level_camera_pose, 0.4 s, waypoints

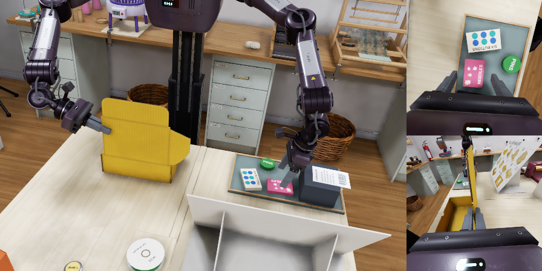R -245 626 893, 92 38 -11, -12 0 -99, 5. L 313 733 855, -26 97 3, 11 0 99, 80. Base. Camera 804, 4 57 82, 100 -8 0
R439656473592538489488500401005 L578683464474597503511500599080 B500500500

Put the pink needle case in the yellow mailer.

R439656473592537489488500401000 L579694463474597503513500599080
